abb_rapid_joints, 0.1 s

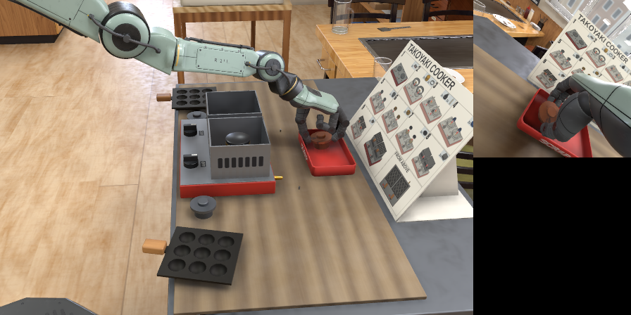R joints 12 48 29 -16 -33 22, 862 -182 47, 13 -6 -99, 90 -40 14, 49, tips 20 22 149, 31 91 150, 8 90 149, -13 52 68. Torso joints 705. Camera 95 -1100 719, 41 74 -53, 87 -49 0
MoveAbsJ [12.2,47.7,28.7,-15.5,-33.0,21.6], vmax, fine, tool0;
g_MoveTo 49.3;
Set_thumb [19.7,21.9,148.5];
Set_index [31.3,90.8,150.1];
Set_middle [8.2,90.0,149.3];
Set_ring [-13.4,52.1,67.7];
Set_torso [705.0];

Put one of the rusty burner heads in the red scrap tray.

MoveAbsJ [12.2,47.4,29.4,-15.4,-33.4,21.4], vmax, fine, tool0;
g_MoveTo 37.0;
Set_thumb [19.7,21.0,148.5];
Set_index [31.3,91.8,150.1];
Set_middle [8.2,91.0,149.3];
Set_ring [-13.4,52.2,67.7];
